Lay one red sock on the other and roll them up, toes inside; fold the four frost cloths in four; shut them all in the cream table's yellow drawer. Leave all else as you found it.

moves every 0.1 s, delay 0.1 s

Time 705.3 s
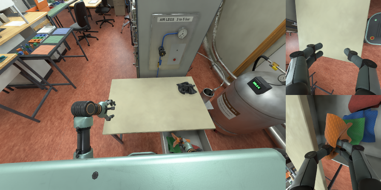C555 R571703277498585553504553415000t500494645i512509646m488507647e580607182 L448647317524588541504541409055t500537645i512465647m488465646e437631222 E497555

hold
hold
hold
hold
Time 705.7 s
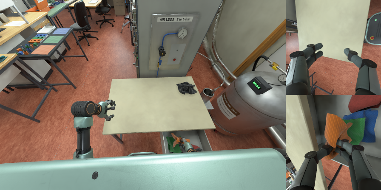C555 R571703277498585553504553415000t500494645i512509646m488507647e580607182 L448647317524588541504541409055t500537645i512465647m488465646e437631222 E497555

hold
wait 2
R499503507500501500500
R499507514501503500500
R498513518501505500500
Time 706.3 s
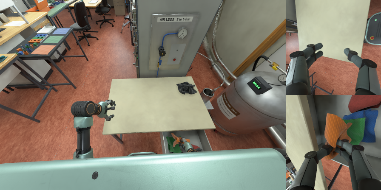C555 R570703278498585553503553415000t500494645i512509646m488507647e580608182 L448647317524588541504541409055t500537645i512465647m488465646e437631222 E497555

R498517516501505500500
R499521510502504500500
R500522501503503500500
R500522492
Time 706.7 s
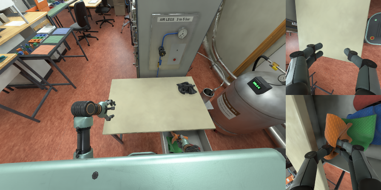C555 R570710284501584554498555416000t500494645i512509646m488507647e574614188 L448647317524588541504541409055t500537645i512465647m488465646e437631221 E497555

R500520484502501500500
R500518480
R500517478501500500500
R500516478
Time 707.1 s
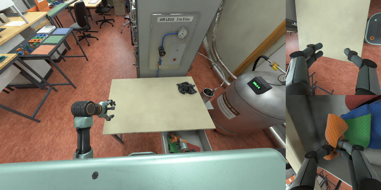C555 R570719279502582557496557418000t500494645i512509646m488507647e571615189 L448647317524588541504541409055t500537645i512465647m488465646e437631222 E497555

R500516478
R500517478
R500516479
R500512484
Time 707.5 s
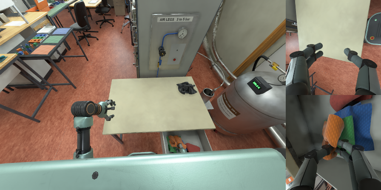C555 R570726270502582557496557418000t500494645i512509646m488507647e570615188 L448647317524588541504541409055t500537645i512465647m488465646e437631222 E497555

R500509488
R500504494
R500501498
hold
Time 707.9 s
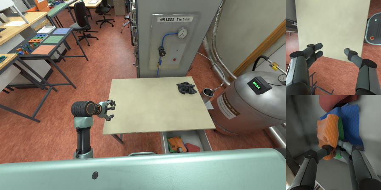C555 R570730265502582557496557418000t500494645i512509646m488507647e569615188 L448647317524588541504541409055t500537645i512465647m488465646e437631222 E497555

hold
hold
R500502499t500520488i500485493m500483491
R500503498t500504495i500498497m500498496
R501502498498500499500t500484499i500513500m500515499
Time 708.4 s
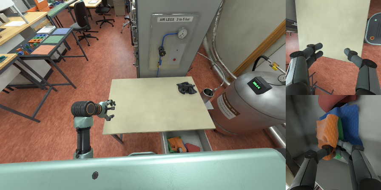C555 R570730265502582557496557418000t500494645i512509646m488507647e569616188 L448647317524588541504541409055t500537645i512465647m488465646e437631222 E497555

R501500499496500500500t500478500i500519501m500519500
R500499498495501500500t500476502i500519502m500522501
R500499497494502500500t500487501i500510501m500512501
R500499496493502500500t500496500m500505500
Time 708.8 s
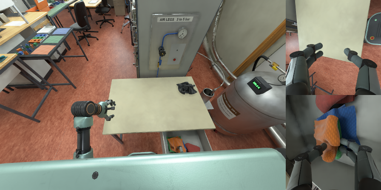C555 R570731264503585553496553415037t500472645i512527647m488526646e569616188 L448647317524588541504541409055t500537645i512465647m488465646e437631222 E497555

R501499496492502501500
R501499496492502501500t500501500
R501499496492503501500
R501499496493503501500
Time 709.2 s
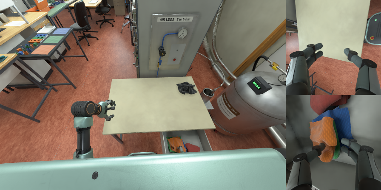C555 R571731263503590543492543410040t500471645i512528647m488528646e570615188 L448647317524588541504541409055t500537645i512465647m488465646e437631222 E497555

R501499496493502501500
R501499495494502500500
R501499495495502500500
R501499496495503501500
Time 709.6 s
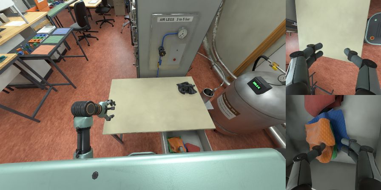C555 R571730260504594534489534407040t500471645i512528647m488528646e570616189 L448647317524588541504541409055t500537645i512465647m488465646e437631222 E497555

R501499496495502501500
R501499497496502500500
R501500497497501500500
R500500498
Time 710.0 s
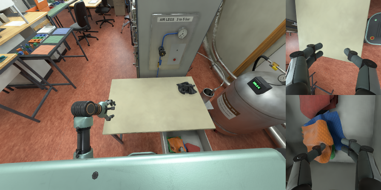C555 R572730259504596528486529405040t500471645i512528647m488528646e571616189 L448647317524588541504541409055t500537645i512465647m488465646e437631222 E497555

hold
hold
hold
R500489500499501500500
R500478501499503500500
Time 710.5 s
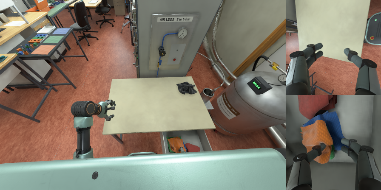C555 R572731258504596527486528405040t500471645i512528647m488528646e571616189 L448647317524588541504541409055t500537645i512465647m488465646e437631222 E497555

R500467503499506500500
R500462505499509501500
R501458508498512501500
R502460511498513500500
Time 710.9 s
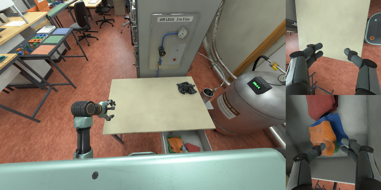C555 R572719260506597525478526406040t500471645i512528647m488528646e573611184 L448647317524588541504541409055t500537645i512465647m488465646e437631222 E497555

R502468511499511500500
R502478509500508500500
R501489504
R500496501500501500500
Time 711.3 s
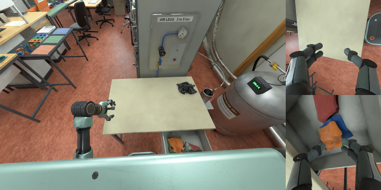C555 R573706264509597523464524410040t500471645i512528647m488528646e576609182 L448647317524588541504541409055t500537645i512465647m488465646e437631222 E497555

R500499500
hold
R499500501t500504500i500496500m500496500
R494503503499499500500t500510500i500495500m500490500
R489507507498498501500t500505500i500495500m500495500
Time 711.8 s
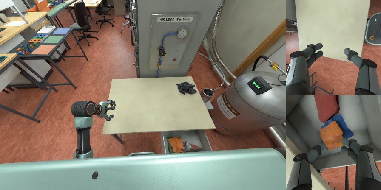C555 R573705264509597522463524410038t500472645i512528647m488528646e576609182 L448647317524588541504541409055t500537645i512465647m488465646e437631222 E497555

R485512510497497501500t500505500i500495500m500495500
R484516510496496501500t500503500i500495500m500496500
R485518509495496502500t500501500i500499500m500499500
R487519507495496502500t500506499i500496499m500496499
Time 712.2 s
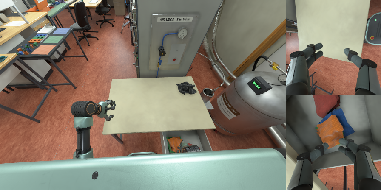C555 R567709268507598519467520408024t500479645i512521647m488520647e569615187 L448647317524588541504541409055t500537645i512465647m488465646e437631222 E497555

R491520504496497501500t500501500i500498500m500499500
R493522502498498501500t500504499i500496499m500497499
R495523500499499501500t500498500i500499500m500500501
R496525499
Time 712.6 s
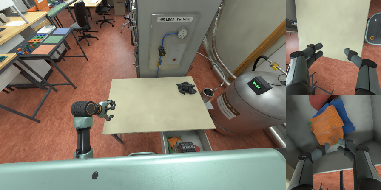C555 R563718270505599514470514406018t500482645i512518646m488518646e565620193 L448647317524588541504541409055t500537645i512465647m488465646e437631221 E497555

R497525497t500498501
R499524496
R500519496
R500513496
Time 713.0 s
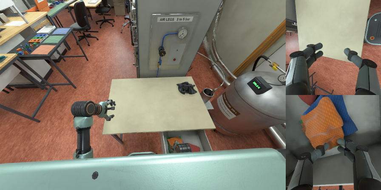C555 R562728269504599513470514405020t500481645i512518646m488518647e563622198 L448647317524588541504541409055t500537645i512465647m488465646e437631222 E497555

R500506498
hold
hold
hold
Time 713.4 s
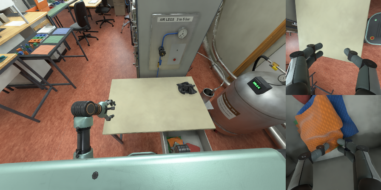C555 R562732268504599513470514405020t500481646i512518646m488518647e562623200 L448647317524588541504541409055t500537645i512465647m488465646e437631222 E497555

hold
R500490499
R500480499
R501470500500501500500
R502466499500502500500
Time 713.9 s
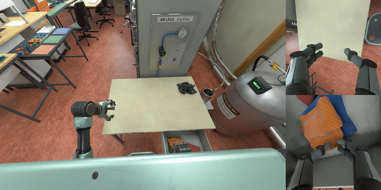C555 R562727268504599513470514405020t500481646i512518646m488518647e563622197 L448647317524588541504541409055t500537645i512465647m488465646e437631221 E497555

R504463500500507500500
R508464500500511500500
R513464502500514500500
R516466501500514500500
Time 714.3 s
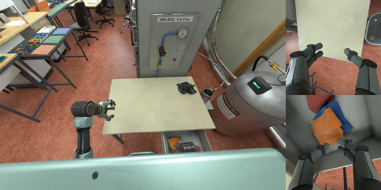C555 R564712268505599513460514409020t500481646i512518646m488518647e566618191 L448647317524588541504541409055t500537645i512465647m488465646e437631222 E497555

R515473502500511500500
R512481501500508500500
R506491501
hold
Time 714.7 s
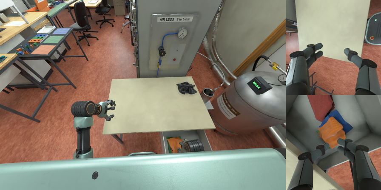C555 R570702269507599512447514416020t500481646i512518646m488518647e574615189 L448647317524588541504541409055t500537645i512465647m488465646e436631222 E497555

hold
R501490500500505500500t500496500i500504501m500504500
R504480502499510500500t500492500i500508501m500508500
R506470506499514501500
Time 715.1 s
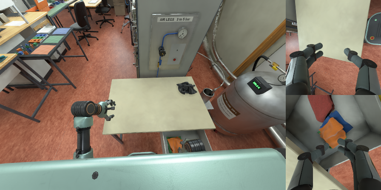C555 R571700269508599511443514419024t500479646i512520647m488520647e575615189 L448647317524588541504541409055t500537645i512465647m488465646e437631222 E497555

R508467510499517501500i500505500
R509466514498518501500
R510468517499519502500
R511469523502518503500
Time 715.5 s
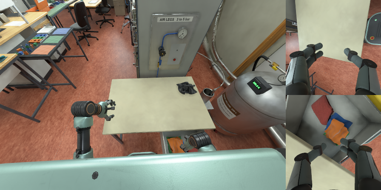C555 R574687274508599507426511434035t500473646i512526647m488526647e584614192 L448647317524588541504541409055t500537645i512465647m488465646e437631222 E497555

R512472527504518504500
R513473536505517504500
R513473542506517504500
R513475548507517505500
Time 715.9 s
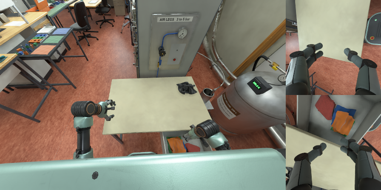C555 R579675287505599511411510455036t500473646i512526647m488526647e602610204 L448647317524588541504541409055t500537645i512465647m488465646e436631222 E497555

R513478551507518505500
R512482551506517504500
R511485550506515503500
R510488548506512503500
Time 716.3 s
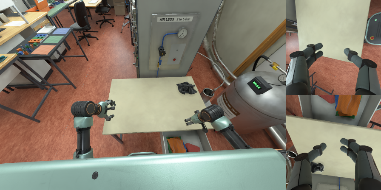C555 R584667307503598519403507479036t500473646i512526647m488526647e610609220 L448647317523588541504541409055t500537645i512465647m488465646e436631221 E497555

R510489548506509502500
R510490548506508501500
R510491547506508500500
R510491549506508501500
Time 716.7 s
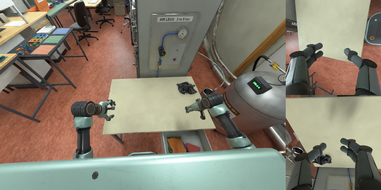C555 R588663328503596526400505493036t500473646i512526647m488526647e606615233 L448647317523588541504541409055t500537645i512465647m488465646e436631221 E497555

R508492548506508501500
R508492550506508501500
R508493550506508501500
R509493552506508501500
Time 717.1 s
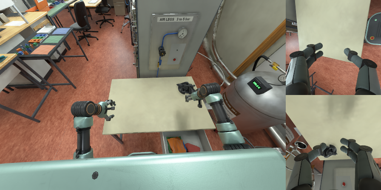C555 R592660348505594533400503504036t500473646i512526647m488526647e597618249 L448647316523588541504541409055t500537645i512465647m488465646e437631221 E497555

R508495551506508500500
R508496553506508500500
R507497551506508501500
R505497542505506501500
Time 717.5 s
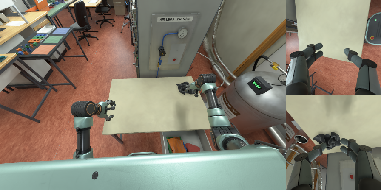C555 R596659370507592539401501516036t500473646i512526647m488526647e589617266 L448647316523588541504541409055t500537645i512465647m488465646e437631221 E497555

R503498529504504500500
R502498513
hold
hold
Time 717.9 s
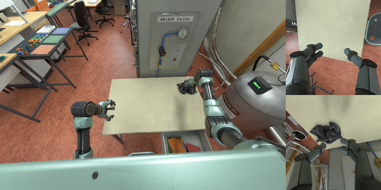C556 R597658381509590542402500521036t500473646i512526647m488526647e584613277 L448647316524588541504541409055t500537645i512465647m488465646e437631220 E497555

R500499499500501500500
hold
hold
hold
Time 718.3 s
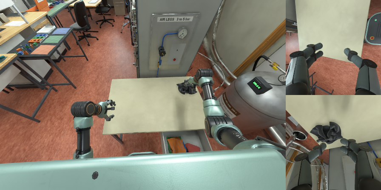C555 R597658381509590542402500521036t500473646i512526647m488526647e584613277 L448647316524588541504541409055t500537645i512465647m488465646e437631221 E497555

R499503498e500505500 L500503499e500504501
R499510498e500512500 L500511499e500512501
R499519498e500520500 L500520499e500519501
R500524500e499522500 L499525499e500522499
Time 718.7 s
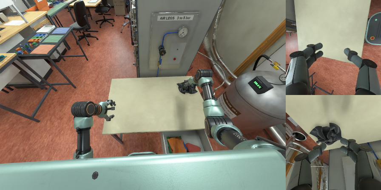C555 R597659381509590542402500521036t500473646i512526647m488526647e584612277 L448648316524588541504541409055t500537645i512465647m488465646e437630221 E497555

R500526500e499523500 L499527499e500522498
R500523499e499522500 L499524499e500522499
R499522498e499523500 L500523498e500522500
R500520499e500522500 L500521498e500522501
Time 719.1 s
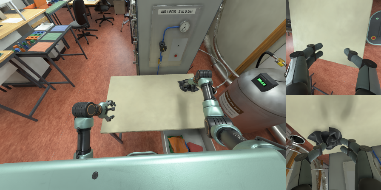C555 R597660381509590542402500521036t500473646i512526647m488526647e584612277 L448649316524588541504541409055t500537645i512465647m488465646e437629220 E497555

R500520499e500522501 L500520499e500522502
R500519499e500522501 L499520500e500523503
R499515499e501522501 L499515500e500523504
R499508500e501515501 L499509499e500516504
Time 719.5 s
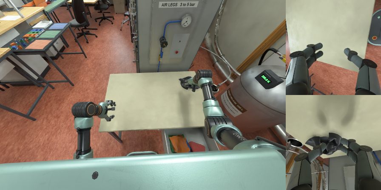C555 R597660381509590542402500521036t500473646i512526647m488526647e584612277 L448649316523588541504541409055t500537645i512465647m488465646e437629220 E497555

hold
R500498499
hold
hold
